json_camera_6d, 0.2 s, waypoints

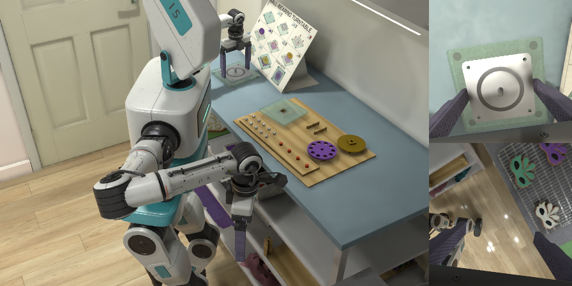R 76 240 1322, 2 79 61, -18 60 -78, 128. L 97 -330 2344, 2 79 61, 83 -35 43, 121. Base. Camera 1194, -2 -79 -61
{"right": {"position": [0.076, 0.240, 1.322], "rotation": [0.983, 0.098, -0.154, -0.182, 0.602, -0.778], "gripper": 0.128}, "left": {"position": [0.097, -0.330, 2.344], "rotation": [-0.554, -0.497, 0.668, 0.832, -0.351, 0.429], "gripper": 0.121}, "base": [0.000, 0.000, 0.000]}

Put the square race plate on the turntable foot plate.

{"right": {"position": [0.076, 0.240, 1.322], "rotation": [0.983, 0.099, -0.154, -0.182, 0.602, -0.777], "gripper": 0.128}, "left": {"position": [0.096, -0.330, 2.344], "rotation": [-0.554, -0.496, 0.669, 0.832, -0.352, 0.428], "gripper": 0.128}, "base": [0.000, 0.000, 0.000]}
